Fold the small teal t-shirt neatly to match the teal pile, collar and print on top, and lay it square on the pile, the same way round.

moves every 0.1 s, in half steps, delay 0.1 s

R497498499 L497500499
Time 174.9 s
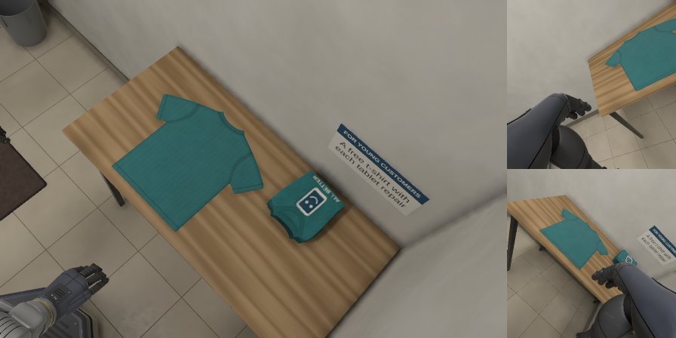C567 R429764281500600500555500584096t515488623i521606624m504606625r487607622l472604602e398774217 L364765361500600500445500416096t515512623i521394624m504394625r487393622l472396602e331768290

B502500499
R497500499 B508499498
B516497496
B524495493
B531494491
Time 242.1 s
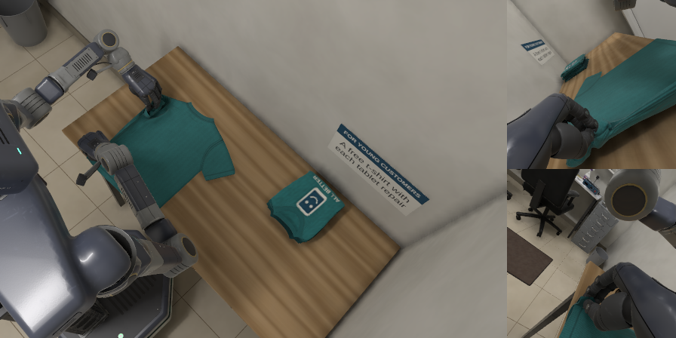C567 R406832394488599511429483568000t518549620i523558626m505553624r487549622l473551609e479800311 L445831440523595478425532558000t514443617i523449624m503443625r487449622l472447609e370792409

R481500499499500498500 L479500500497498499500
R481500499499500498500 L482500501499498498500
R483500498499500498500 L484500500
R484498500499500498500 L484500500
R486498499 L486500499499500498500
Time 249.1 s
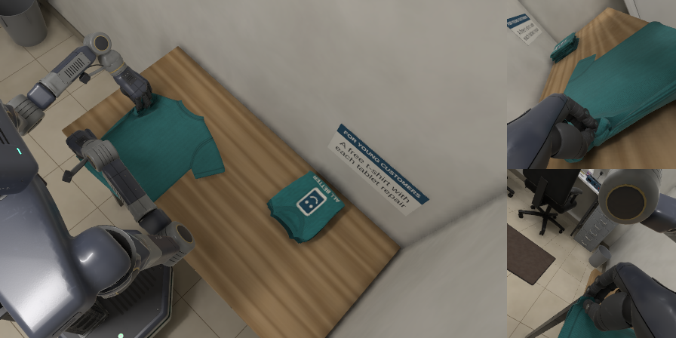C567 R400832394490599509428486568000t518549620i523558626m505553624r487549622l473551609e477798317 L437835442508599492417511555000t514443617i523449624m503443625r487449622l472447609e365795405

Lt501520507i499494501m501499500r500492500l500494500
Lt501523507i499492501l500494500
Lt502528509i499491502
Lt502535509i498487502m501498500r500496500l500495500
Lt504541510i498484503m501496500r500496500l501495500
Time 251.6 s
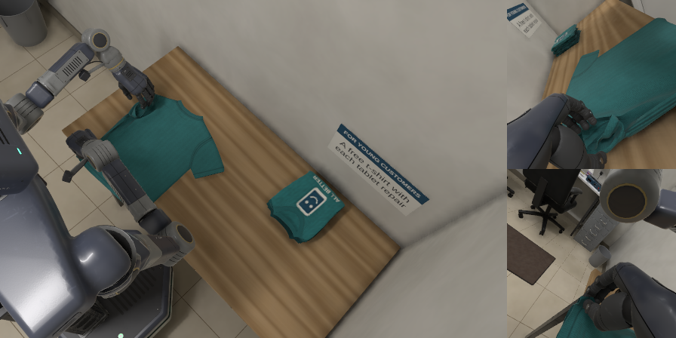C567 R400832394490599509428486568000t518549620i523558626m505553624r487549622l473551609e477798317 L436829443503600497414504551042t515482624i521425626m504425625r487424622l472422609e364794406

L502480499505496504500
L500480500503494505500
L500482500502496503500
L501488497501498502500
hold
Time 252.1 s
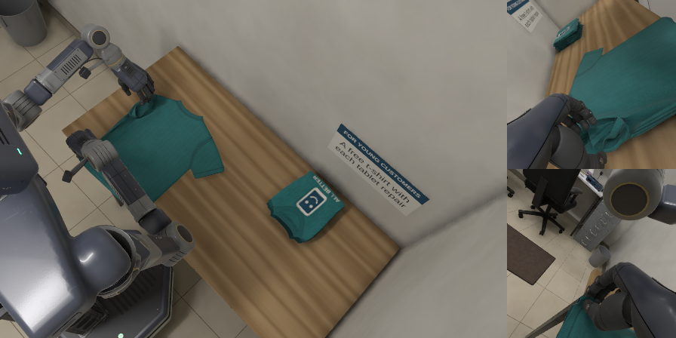C567 R400832394490599509428486568000t518549620i523558626m505553624r487549622l473551609e477798317 L436824444500600500412500548042t515482624i521425626m504425625r487424622l472422609e364793408

hold
hold
L498500501499502498500t500495500i500507500m500505500r500505500l500505500
L498500504497502495500
L496500505496502493500t500495500i500507500m500505500r500505500
L496502505495504491500t500496500m500504500r500504500l500504500
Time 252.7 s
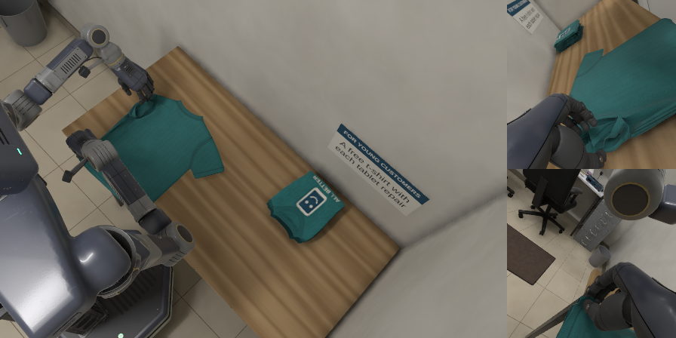C567 R400832394490599509428486568000t518549620i523558626m505553624r487549622l473551609e477798317 L436824445502600498413503549033t515478624i521431626m504429625r487428622l472427609e364792408

L495504507492506491500t500496499i500504499m500501499
L495506507492506491500t501485497i500508498m500504499
L497508506491506489500t500498500i500501500m500501500
L499508505490506487500t501492498i500504499m500503500
L499510505490506487500t500507502i500495501m500500501
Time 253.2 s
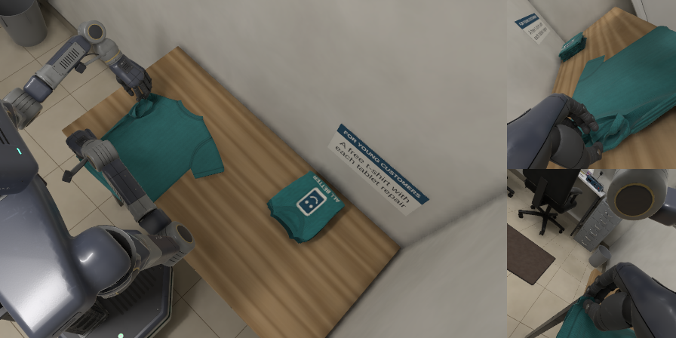C567 R400832394490599509428486568000t518549620i523558626m505553624r487549622l473551609e477798317 L435826447512599490417516553019t515468623i521437625m504433625r487432622l472430609e365791409

L499512503490506487500t500505501
L503514501490508487500
L503514501490508487500
L503514498490506487500
L504514495491504489500
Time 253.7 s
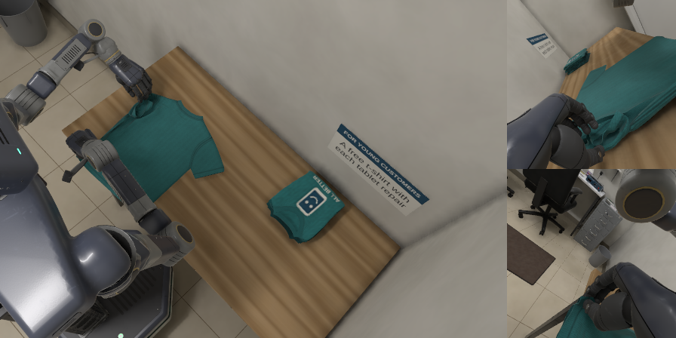C567 R400832394490599509428486568000t518549620i523558626m505553624r487549622l473551609e477798317 L436830448523595479423531556026t515473624i521433626m504433626r487432622l472430609e367790412

L504514495492504491500
L504514495495504491500
L504510495496504493500
L504506495497502495500
hold
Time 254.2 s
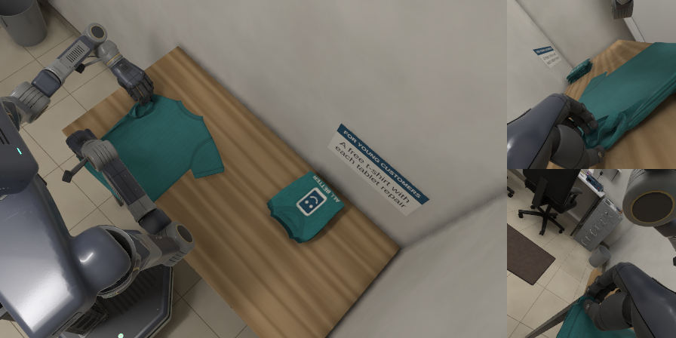C567 R399832394490599509428486568000t518549620i523558626m505553624r487549622l473551609e477798317 L438834447530591472428541556026t515473624i521433626m504433626r487432622l472430609e370789413

hold
hold
hold
hold
L502498499500502500500
L504496500
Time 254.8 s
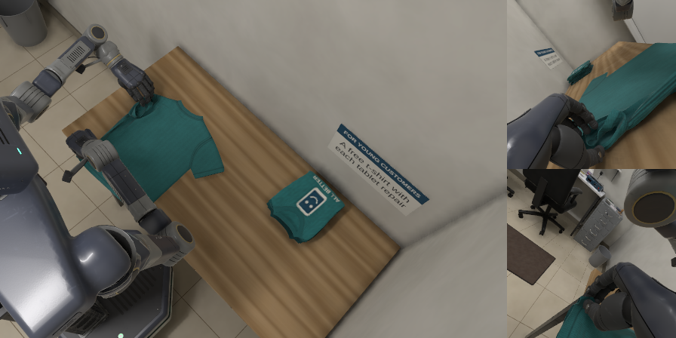C567 R399832394490599509428486568000t518549620i523558626m505553624r487549622l473551609e477798317 L438834447531591471429542556026t515473624i521433626m504433626r487432622l472430609e371789413

L504494500500500500500
hold
L501498497
Li500501500m500501500r500503500l500503500
Lt500495499i500503499m500502499r500504500l500504500
Lt500497500i500504500m500504500
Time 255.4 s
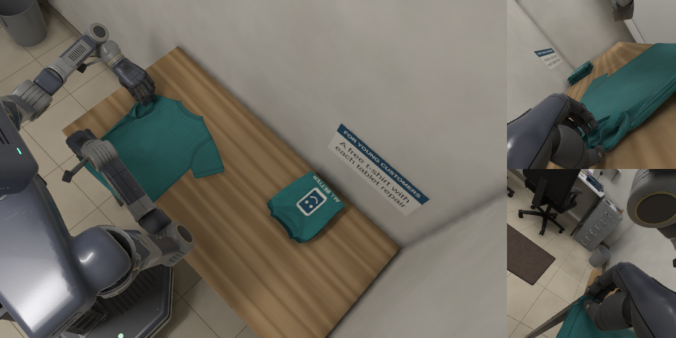C567 R399832394490599509428486568000t518549620i523558626m505553624r487549622l473551609e477798317 L438834447531591471429542556024t515473624i521434625m504434625r487434622l472432609e371789414

L501500495i500502500m500501500r500505500l500505500
Lt500493498i500504499m500502499r500505500l500505500
Lt499500500i500501500m500501500r500503500l500503500
Lt500495498i500504499m500503499r500503500l501503500
Lt501491497i500506498m500504499
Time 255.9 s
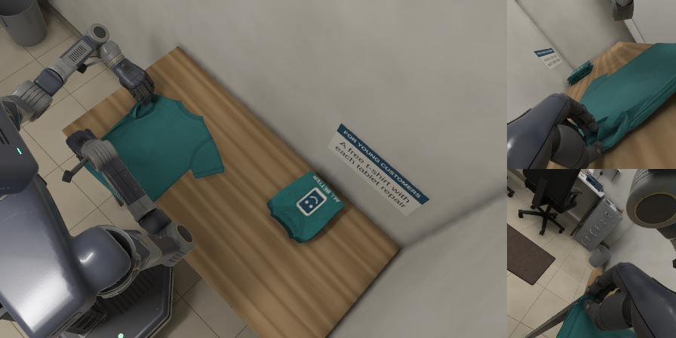C567 R399832394490599509428486568000t518549620i523558626m505553624r487549622l473551609e477798317 L439834447531591471429542556015t515468623i521438625m504437625r487440622l472438609e371789414

Lt502486496i500508498m500504499r500502500l500502500
L501498497t501490497
Lm500502500r500502500l500502500
Lt500496499i499504499m500502500r500503500l500502500
L502498496t500495499m500503500l500502500
Li500505499l500502500
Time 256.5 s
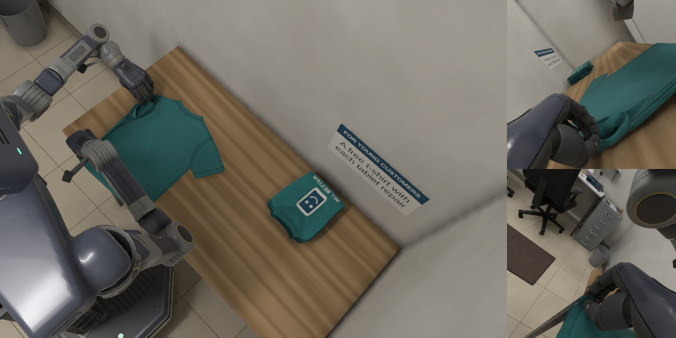C567 R399832394490599509428486568000t518549620i523558626m505553624r487549622l473551609e477798317 L439834447531591471429542556000t516457620i521443624m504442624r487444622l472441609e371789414

L501500495t501494498i500506498m500502499r500502500l500502500
Li500507498m500502499r500502500l500503500
Lt501494498r500502500
hold
Lm500501500
Lt501493498i499507498r500501500
